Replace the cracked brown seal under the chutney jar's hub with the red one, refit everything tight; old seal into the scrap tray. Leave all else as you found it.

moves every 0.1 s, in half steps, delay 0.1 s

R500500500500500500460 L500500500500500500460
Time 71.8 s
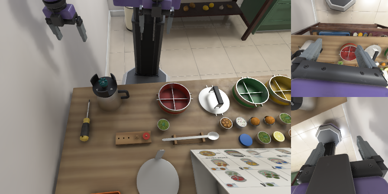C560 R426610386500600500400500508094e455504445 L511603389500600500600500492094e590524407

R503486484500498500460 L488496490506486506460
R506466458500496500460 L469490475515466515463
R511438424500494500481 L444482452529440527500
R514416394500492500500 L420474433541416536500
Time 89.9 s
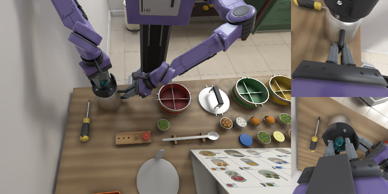C560 R458631344500600500578500563033e420551415 L478655345424564496494500600014e589589385

R500498500500550498510
R502498500500600498509
R502498500500642500500
R502500502500656500500
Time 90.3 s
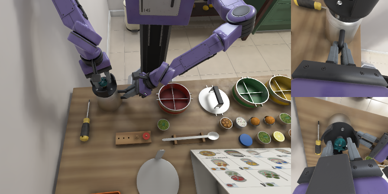C560 R458631344501600500593500537042e422549415 L478655345424564495494500600014e589589385

R500500500500660500500
R498500500500662500500
R498500500500664500500
R500500500500664500500
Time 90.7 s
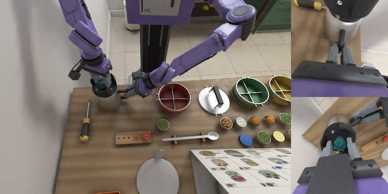C560 R458631344500600500588500452042e432542417 L478655345424564495494500600014e589589384

R500500500500662500500
R500498500500662500500e586474503
R498498500500662500500
R500498498500662500500
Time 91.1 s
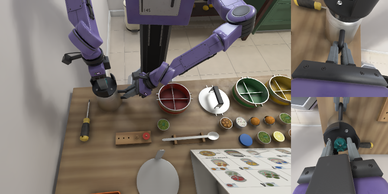C560 R458631345500600500517500401042e444536417 L478655345424564495494500600014e589589384

R500500498500662498500
R500500498500662498500
R500500500500662498500
R500500500502654500500
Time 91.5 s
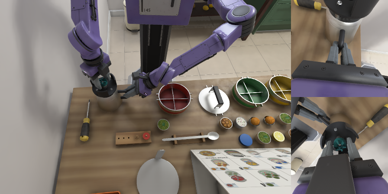C560 R458631344500600500433500425042e457535418 L478655345424564495494500600014e589589384

R500500500502612500500
R500500500500564500500
hold
hold
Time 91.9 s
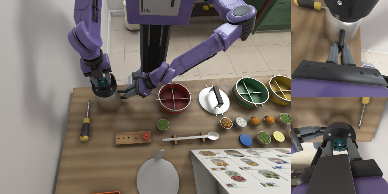C560 R458631344500600500403500476042e466535417 L478655345424564496494500600014e589589384

hold
hold
R500500500500450500460e486500499
R500500500500400500460
R500500500500358500469
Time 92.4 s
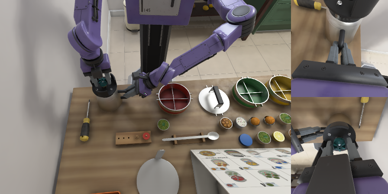C560 R458631344500600500404500473031e466535418 L478655345424564496494500600014e589589384

R500500500500342500500
R500500500500338500500
R500500500500338500500
R502500500500338500500
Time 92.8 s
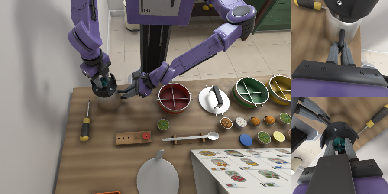C560 R458631344500600500453500412031e456535418 L478655345424564496494500600014e589589385

R502500500500338500500
R502500500500336500500
R502500500500336500500
R500500500500338500500e426530495
